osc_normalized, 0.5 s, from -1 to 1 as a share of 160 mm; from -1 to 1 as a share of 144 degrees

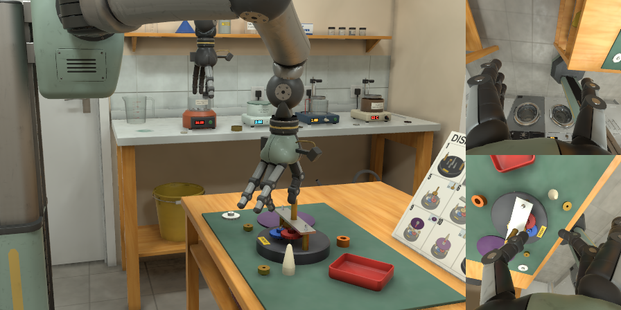R 441 -270 997, 0 0 -100, -87 -49 0, 50, tips 0 -34 144, 23 102 129, 0 33 146, -23 100 131. L 441 429 1165, 0 0 -100, 0 -100 0, 126, tips 0 76 145, 23 -74 147, 0 -74 147, -23 -74 147. Base. Camera 59 -1200 1320, 28 94 -22, 96 -28 1

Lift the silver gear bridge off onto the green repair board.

[0.292, 0.294, 0.052, -0.002, 0.000, -0.180, 0.21, 0.000, 0.000, 0.000, 0.000, 0.000, 0.000, 0.000, 0.000, 0.000, 0.000, 0.000, 0.000, 0.001, 0.004, -0.002, 0.000, 0.000, 0.000, -1.00, 0.000, 0.000, 0.000, 0.000, 0.000, 0.000, 0.000, 0.000, 0.000, 0.000, 0.000, 0.000, 0.000, 0.000, 0.000]
